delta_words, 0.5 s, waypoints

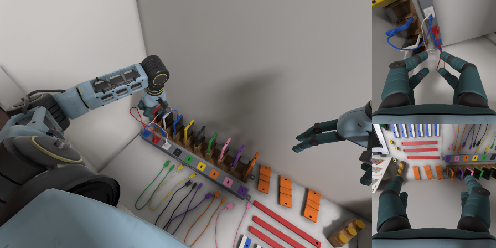R 319 345 188, 0 100 0, -82 0 57, 112, tips 19 -66 131, 19 66 131, -19 66 131, -19 -66 131. L -133 517 490, -19 96 19, -78 -3 -63, 21, tips 19 18 131, 19 -19 131, -19 -18 131, -19 18 131. Base. Camera 772, 0 78 63, 100 0 0

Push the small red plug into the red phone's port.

R away 1 tipaway 0 L left 15 down 76 near 58 tipnear 5 cw 13 tipleft 4 close 1i500500500m500500500r500500500
